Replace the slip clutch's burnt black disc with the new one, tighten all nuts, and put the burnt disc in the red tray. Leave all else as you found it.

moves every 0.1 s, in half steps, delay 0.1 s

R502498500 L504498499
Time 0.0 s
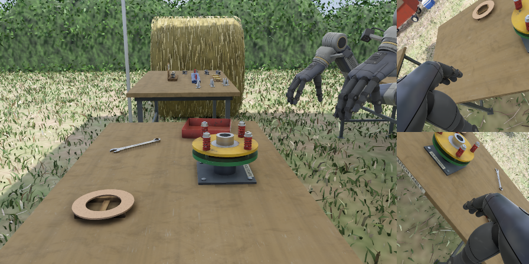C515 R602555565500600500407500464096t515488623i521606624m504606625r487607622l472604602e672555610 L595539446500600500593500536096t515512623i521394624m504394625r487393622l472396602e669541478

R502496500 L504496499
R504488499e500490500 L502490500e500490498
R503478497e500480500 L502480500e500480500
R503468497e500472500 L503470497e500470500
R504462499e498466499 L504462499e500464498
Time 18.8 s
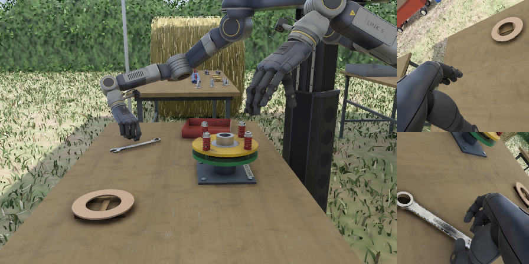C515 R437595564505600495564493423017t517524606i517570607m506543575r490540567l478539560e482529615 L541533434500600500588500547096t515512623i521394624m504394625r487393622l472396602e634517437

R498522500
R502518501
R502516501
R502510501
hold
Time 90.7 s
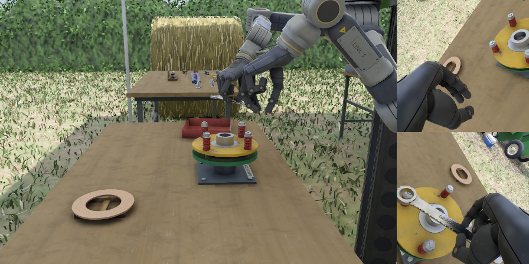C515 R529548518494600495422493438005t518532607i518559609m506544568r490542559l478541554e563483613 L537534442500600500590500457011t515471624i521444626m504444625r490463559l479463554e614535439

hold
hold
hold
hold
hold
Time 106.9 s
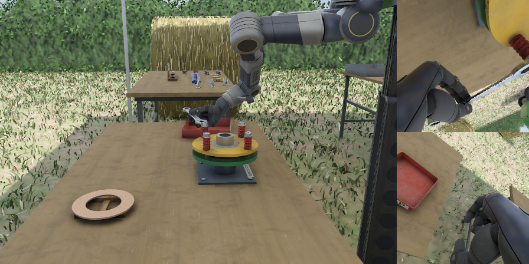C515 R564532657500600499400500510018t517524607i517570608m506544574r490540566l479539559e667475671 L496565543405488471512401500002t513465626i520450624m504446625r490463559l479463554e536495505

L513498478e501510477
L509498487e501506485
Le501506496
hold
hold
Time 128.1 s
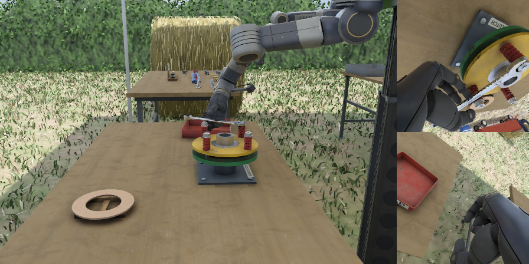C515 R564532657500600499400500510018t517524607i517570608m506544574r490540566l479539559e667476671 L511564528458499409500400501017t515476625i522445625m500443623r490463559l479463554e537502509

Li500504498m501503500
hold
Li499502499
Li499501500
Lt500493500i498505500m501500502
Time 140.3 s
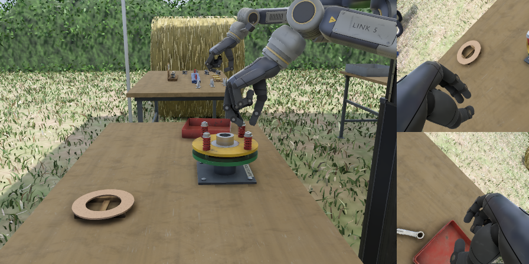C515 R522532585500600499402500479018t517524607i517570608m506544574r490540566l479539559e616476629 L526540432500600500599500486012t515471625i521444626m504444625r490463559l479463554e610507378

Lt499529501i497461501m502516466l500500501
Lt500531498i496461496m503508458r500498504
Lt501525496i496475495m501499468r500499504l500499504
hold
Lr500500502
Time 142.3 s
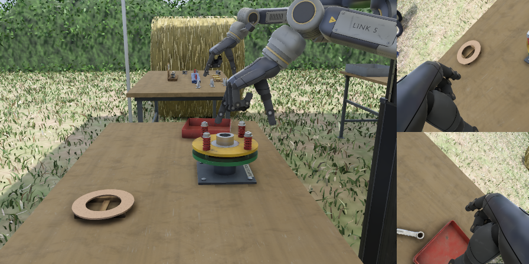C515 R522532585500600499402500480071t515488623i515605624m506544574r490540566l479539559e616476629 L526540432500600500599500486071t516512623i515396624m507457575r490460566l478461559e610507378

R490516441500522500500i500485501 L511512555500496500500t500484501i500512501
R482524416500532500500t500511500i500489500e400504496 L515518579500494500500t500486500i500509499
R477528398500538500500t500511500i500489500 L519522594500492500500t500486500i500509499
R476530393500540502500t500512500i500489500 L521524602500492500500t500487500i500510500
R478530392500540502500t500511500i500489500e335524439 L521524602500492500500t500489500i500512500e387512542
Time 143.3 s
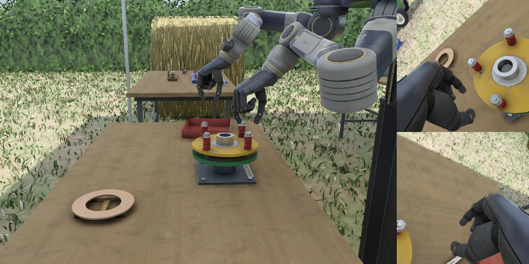C515 R510547535500600500410500543018t515524625i515569626m506544574r490540566l479539559e553482603 L535552479500600500600500498018t515476624i515429625m507457574r490460566l478461559e566514398

R482532399500536500500t500502500i500499500m499500500e438536373 L511544536t500495499i500507499m499500500r500500499l501500500
R488540425500526500500t500501500e462536402 L506542515t500500501i499500501m500500502r500500501l500500501
R495550454500514502500e483534440 L503536503t500496499i500503499m501500500e506510499
R500548482499506502500e493530473 L502520500t500501501i500498501m500500501e509512496
R501536496m501500500 Le507506494
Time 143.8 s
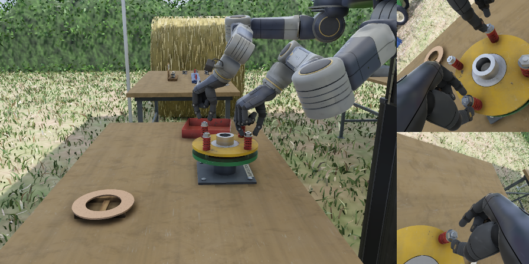C515 R506559514500600501423500564014t515526625i515567626m506544574r490540566l479539559e538492573 L537563485500600500600500500011t515472623i516435625m507457574r490460566l479461559e559519408

R502520501
R502506501
hold
hold
hold
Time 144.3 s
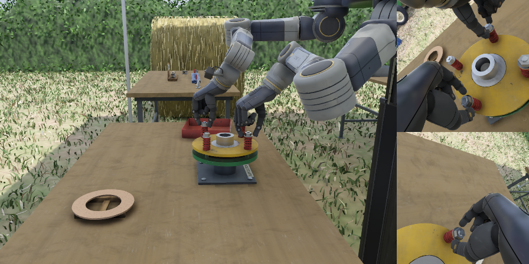C515 R506563514500600500423500564014t515526625i515567626m507544574r490540566l479539559e538494572 L537563486500600500600500499014t515474625i516432626m506457574r490460566l479461559e560520407

L502500501
R503498503 L501500504
hold
R503498503 L503498503
L502498501
hold
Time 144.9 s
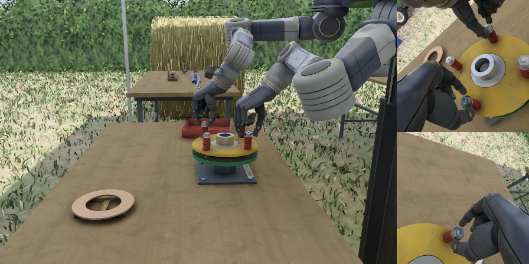C515 R506563515500600500423500564014t515526625i515567626m507544574r490540566l479539559e538494573 L537563486500600500600500499014t515474625i516432626m506457574r490460566l479461559e560520408

R502500500t500505500i500495500
R502500500500498500500t500506500i500494500
R504500499500494500500t500506500i500493500
R504500499500490500500t500501499i500497499 L502500501500506500500
R502500500500480500500t500507498i501492497m500500499r500500499 L502500501500518500500
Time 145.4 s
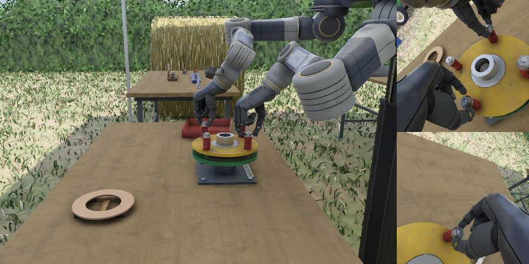C515 R506563515500600500421500562008t515530625i515563626m507544574r490540566l479539559e538494573 L537563486500600500600500499014t515474625i516432626m506457574r490460566l479461559e560520408

R502500500500446500500t500508498i501491497m500500497r500500498l500500498e511482545 L502500500500552500500e532464445
R502500500500414500500i501492498r500500497 L502498500500584500500
R504500501500404500500m500500497l500500497e533472585 L504498499500596500500e549420424
R504500501500406500500m500500497r500501498 L504498501502594500500
R502502501500416500500r500501498 L502498501502582500500
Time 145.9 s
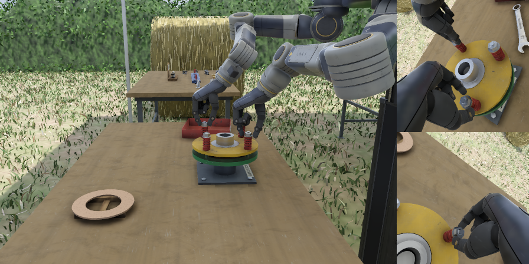C515 R506563515500600500400500501005t516533624i515562625m507544571r490540563l478540557e542489587 L537563486500600499579499439014t515474625i516432626m506457574r490460566l479461559e568508394

R502502501500428498500t500506498i502491498e531478550 L498498500502570500500
R504502501500436498500e522468532 L498498500502562500500
R504502501500442498500m500500499r500500499l500501499e517456519 L498496500502558501500
R504502501500448498500t500505499i501492498e509454504 L500498500502552501500
R504502501500452500500 L502498501500548500500e499550502
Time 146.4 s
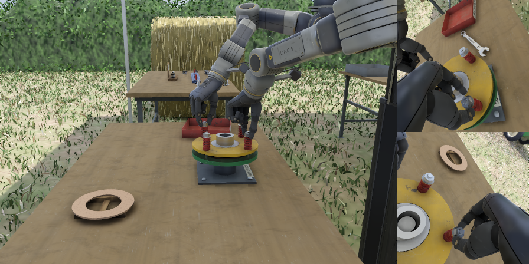C515 R506562515500600501419500441005t516533624i516561626m507544569r490541561l478540555e550481598 L536563486500600499529500404014t515474625i516432626m506457574r490460566l479461559e569490391

R504504501500452500500 L504498501500548500500
R503502503500452498500 L504500501500550500500e491558514
R503502503500450498500e509574529 L502498501500550500500
R502502501500448498500t499506498i501491497l501500500e511612528 L502498501500550500500
R504502501500448498500t499508498i501490497m500500499e509616512 L500500502500552500500
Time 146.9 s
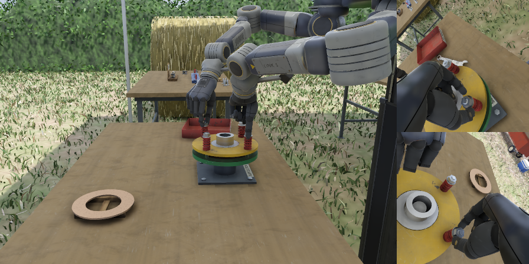C515 R506562514499600500455500411005t516532624i516561626m507544568r490541561l478540555e552482602 L537563486500600500483500402014t515474625i516432626m506457574r490460566l479461559e567502394

R504502501500440498500t500511497i502488496r500501499l501500499e502608489 L500500502500560500500
R503502503501422498500 L502500500500576500500
R503502503502406500500t500513496i502486495m500500498r500501498l500500498 L502500500500590500500e440496568
R502502501502398500500t500513496i502484495r500501498 L502500500500598502500
R502502501501396498500t500514495i503483494m500501498r500501498l500501499e450502405 L500498502499588502500
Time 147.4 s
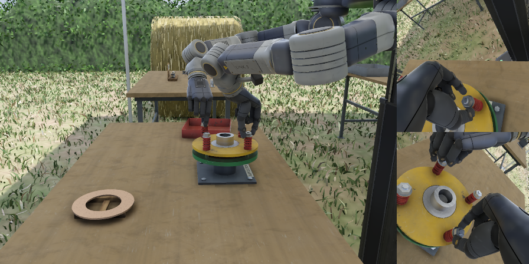C515 R506562514499600500525500403004t516533624i515561625m507544567r490542559l479541553e550505597 L537563486500600500422500437014t515474625i516432626m506457574r490460566l479461559e555504406

R504502501501396498500e449486393 L502498501498550500500
R504502501502408500500t500516495i503482494m500501498r499500498l500501499e460472403 L502500500
R504500501502448500500
L502500500500500500500
hold
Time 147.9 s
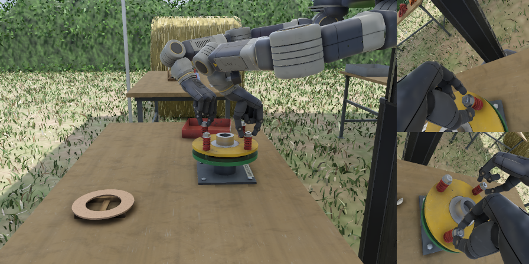C515 R506562514500600499583500444005t515533624i516560625m507545564r490542557l478542552e539502576 L537563486500600500407500464014t515474625i516432626m506457574r490460566l479461559e549503416

Rt502517494m500500499r500501499l500500499
R502502501 L502498501
R502502501502500500500t503515495i503484494 Lt500497500i500503500
Rt501507498i501493498 L501500498t500494500i500507500
Rt500499500i500501500m500500501r500499500l500500501 L503500497t500494500
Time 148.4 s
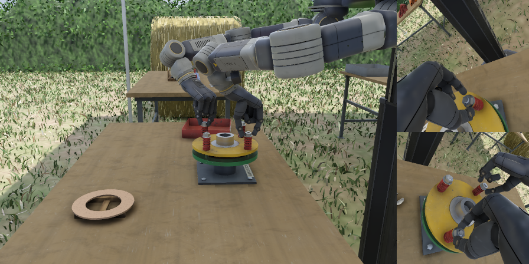C515 R506562514500600499583500444005t514533624i516560626m507545563r490543556l478542551e539502575 L537563486500600500407500465011t515472625i516434626m506457574r490460566l479461559e548503416

R502502501502506500500t500498500i500502500 L504500499500496500500t500495500i500507500
R502502501500512500500t500497500i500503500 L502500500500488500500t501495498i501506498m500500499
R502502501500542500500t500496500i499503500 L502502500500458500500t501492497i501508497m500500498r500500498l500500498e521508468
R502502501502582500500t500494500i499506500m500499503r500500503l501500501 L502502500500422500500t501490497i501509497m500500497r500500497
R502500500500602500500t501496500r500499504l501498505e544510594 L502500500500404500500i501509498m500500497r500500497l500500497e558508424
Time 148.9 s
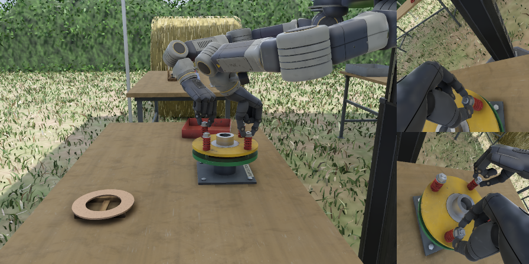C515 R506563515500600500567500426012t514528624i515565626m507545564r490542556l477542552e541503580 L537563486500600500417500444005t514469624i516440625m506457573r490460565l479461558e551504412

R502498500500606500500t501499500i500503499m499497505r500497504l501499503 L502500500500400500500m500500497r500499498
R504498501500600500500i500501500m499499504r500499505l501497504e543486574 L502502500500404500500e559494436
R504498499498588500500i500499500r500500504l501499504e530458555 L502502500500414502500
R502498500498580500500m500500502r500501503 L501502498500422502500
R502498500498568500500m500500502r500500502e508442517 L502502500500436500500t504490498m500500499r500500499l501499499
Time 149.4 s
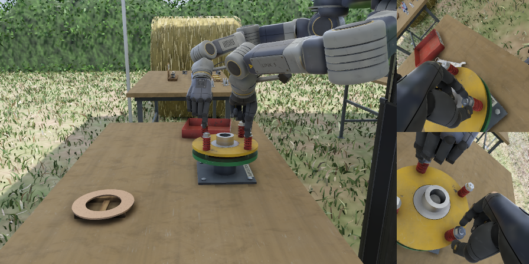C515 R506563515500600501482501402015t515526624i515568625m506543570r490540564l479539558e552499601 L537562486500600500490500401005t513469624i516441626m506457570r490459562l478461556e566502394

R501498498498556500500m500500502r500500502l500500501 L502502500500446500500
R502498500500552500500m500500502e490428486 L504502499500450500500e512484489
R504500499500550500500m500500502r500500501e487422472 L506502499500452500500e517514492
R502498500500550500500 L504502499500452500500e516540496
R504498499498552500500m500501502 L504502499500452500500
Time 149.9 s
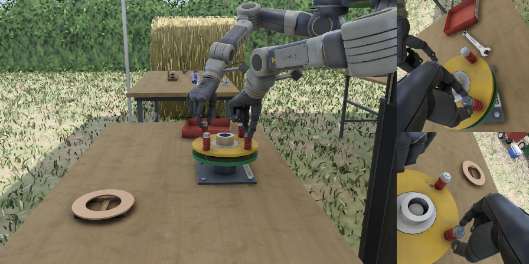C515 R506563515500600501435500424014t515526624i515568625m506542573r490540566l478539559e552480601 L537562486500600500540500408005t514468624i516440626m506456569r490459561l479460555e572499389

R502498500498554500500 L504502501498450500500
R500498500500554500500e484524483 L504504501498448499500
R500498500500568500500 L504504501498434499500
R500498498500588500500e465536449 L504504501498416500500
R502500500500602500500e458530428 L504502501500404500500
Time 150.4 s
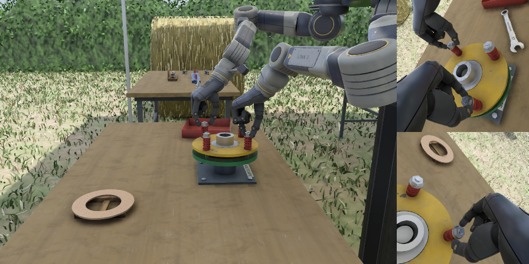C515 R506563515501600500404501472014t515526624i515568625m506543574r490540566l478539559e548483596 L537562486500600500582500443005t514468624i516440626m506456569r490459561l479460555e573510391

R502500500500606502500 L504502501500400500500
R500500500500606502500e463534406 L504502501498428500500
R502500501500606500500 L505502503498470500500t505490497i501509497
R504498501501576498500e483524432
R506500501501532498500
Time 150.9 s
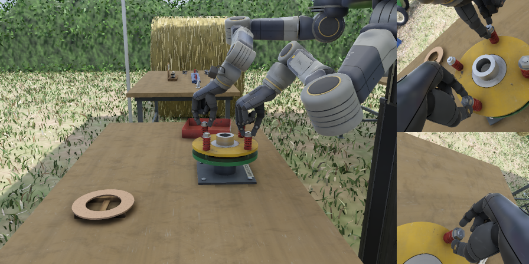C515 R506563514499600499423500563014t515526624i515568625m506543574r490540566l478539559e538493574 L537562486499600501600501500004t514468624i515440626m506456569r490459561l479460555e564527408

L505502503498500499500
Lt503489497i502511497m500500498r500500499l500500499
L503502503t503488497i502513496r500499498
hold
R502498500500498500500t500505500i500495500 Lt502491498i501509497r500500499
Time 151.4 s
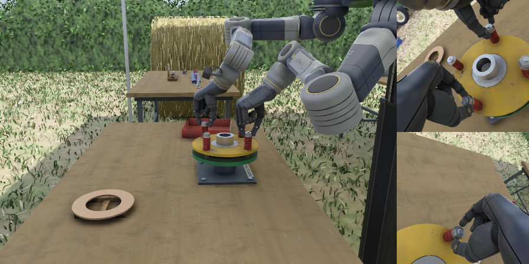C515 R506563515500600500427500569014t515526624i515568625m506543574r490540566l478539559e537494571 L537562485500600500600500500004t515467624i515440626m506456568r490458560l479460554e564526408

R500498502500494500500 Lt500498499i500502499r500501501
R500498502500490500500i500495500 L503502503500502500500t500501500i500499500m500500501
R502498501500486500500i500500499 L503502503500508500500t500502500i500497500
R502500501500474500500t501505498i501494498m500500499r500500499 L502502501500526498500t501503500i500496500
R500500502500440500500t501506498i501492498m500500497r500500498l501500498e512478551 L502502501498562499500t501505500i500494500r500500501l500500501e528456438
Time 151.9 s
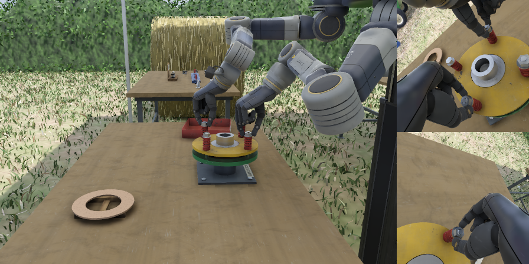C515 R506563515500600500421500561008t515531624i515564625m506544575r490540566l478539559e538493572 L537562486500600501600500494008t515469625i515437626m506456568r490459560l479460554e564526408

R502500501500410500500r500500497 L504500499498590500500t500506500i499495500m500500502r500500502l500501502
R504500501500404500500i501496499m500500497r500500497l501500497e532474583 L504500499500598500500m500501503r500501504l500501504
R504500501500408500500t499506499m500500497r500500497e535472578 L502498500502594500500t500501500i500500499m500501504e527410448
R502500501498418500500t499505499i501495499m500500497r500501498l500501498 L500496500502584500500t500499500m500500502
R502500501498426500500e531476550 L500498500502574500500i500501500m500500502r500500502l500500502
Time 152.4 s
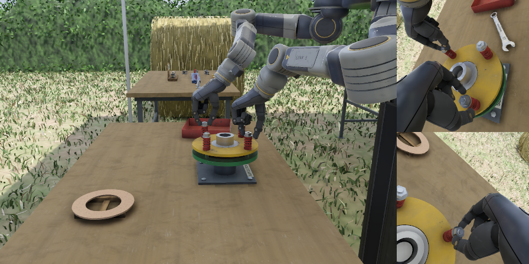C515 R506562515500600501401500486005t516533624i516562625m507544570r490540562l479539556e544486590 L537563486500600499564499423015t515475624i515432625m506457572r491460564l478461558e572509391

R504500501500432498500t499506498i501493498r500501499 L500500500502568500500m500499502e486450501
R504502501500440498500i501492497m500500499l500500499e516458515 L498496500502560501500
R502502501500448498500t499507498i501490497r500500499 L500496500502552501500e488502509
R504500501500452500500m500500498r500500498 L504498501500550500500e482506513
R502500501500454500500t500508498i502489497l500501499 L502500501500548500500
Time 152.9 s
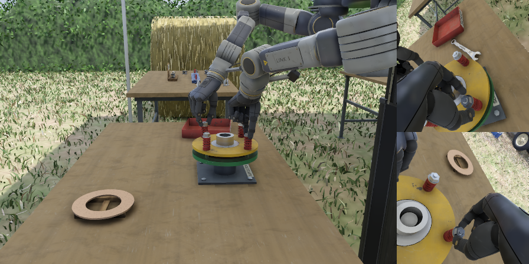C515 R506562515500600501425501433005t516533623i515562625m507544568r490541560l478540555e550476598 L537563486500600500512500401015t515474624i515432626m506456574r491460566l478461560e570497390

R500500502500454500500t500509497i502488496m500500498r500501498 L503498503500548500500
R502502501500452500500t501510497i502487496l500501499e510576531 L502498501500550500500e475520525
R502500501500450500500t500512497i502486496m500501498l500500499e513612536 L502500501500552500500
R503500503500448500500t501514496r500501498l501500498e511610518 L502500501500552500500
R502500501500442500500t501515495i503484494m500501498e503602495 L502500500500556500500
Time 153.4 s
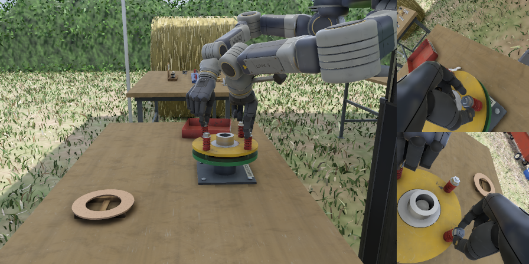C515 R506562514500600500462500408005t515533624i515561625m507544565r490542558l478541553e552488603 L537563486500600500465500406015t515474624i515432626m506456574r491460566l478461560e564502396

R502502501500426500500e490594469 L502500500500572500500
R502502501502410500500 L502500500498590500500
R502502501502400500500 L500500500499600502500e438486583
R502502501500396500500i502483494m500500499r499500499l500501499 L500500502500604500500
R502500501500396502500e449486399 L502498501500606500500e452484590
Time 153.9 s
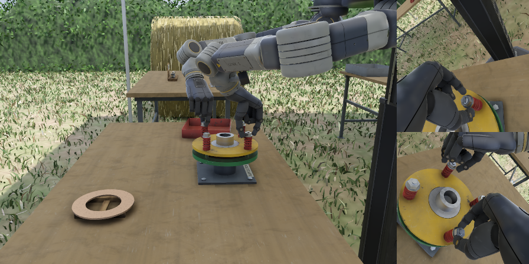C515 R506562515500600499539499408004t515534624i516561625m507545563r490543557l479541552e548506593 L537563486500600500408500460015t515474624i515432626m506456574r491460566l478461560e551502412

R502500501502402501500 L504498501500598500500
R502500501502438501500 L502498500498560500500
hold
R502500501 L502500500500502500500
hold
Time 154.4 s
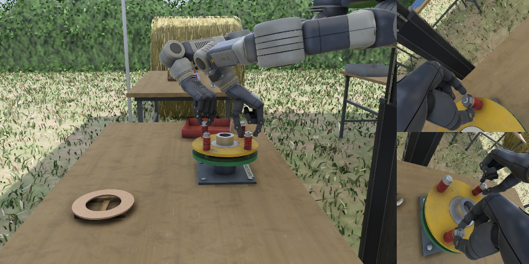C515 R506562515500600499583499444005t514533624i516560625m507545563r490543556l478542551e540504575 L537562486500600500401500516015t515474624i515432626m506456574r491460566l478461560e543499428

Rt503516495i503485495
Rt502512496i502488496 Lt500495500i500505500
Rt501504499i501496499 L504500501500494502500i500506500
Rt500499500i500501500 L504500501500490502500t500495500i501506500e501496496
R502500501500506500500t500498500i500502500 L504500499500488500500t500500499i501505500
R502500501500518500500t500497500i499503500 L502500500500480500500t500493498i501507498m500500499r499500499l501500499
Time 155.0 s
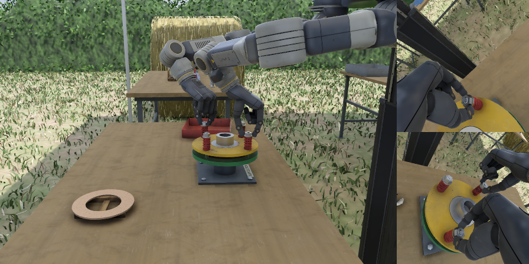C515 R506562515500600500582500443006t514532624i516561625m507545563r490543556l478542551e539504575 L537563486500600500401500512009t515471625i515437626m506456574r491460566l478461560e543499427

R502500501500554502500t500497500e517508552 L502500500500446500500t501492498i501508497m500500497r499500498l501500498e515512461
R502502500500588502500i499502500 L502500500500412500500t501491498i501508497r500500497l501500497
R502500500500604500500i500501500e546512594 L502500500500398500500m500500497e546516417
R500498500498606500500 L502500500500396500500r500499498l500499498
R502496500498600500500e544486572 L501500498500402500500t503492499i500505499m500500498r500499498e555506423
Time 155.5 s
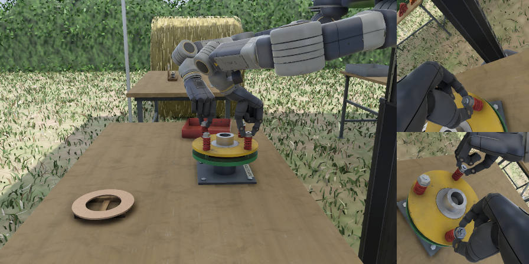C515 R506563515500600501537501407012t514529624i515566625m507545563r490543556l478542551e547506592 L537563486500600500411500455006t514469624i516440625m506456571r490460563l479461557e550502413

R502496500498592500500i500499499e525438552 L502500500500410502500
R502498500500578502500e507400527 L502500500500422502500
R502500500500562500500e497394503 L504502499502438500500
R502498500498552500500 L504502499502448500500
R502498501498550500500 L504502499500452500500
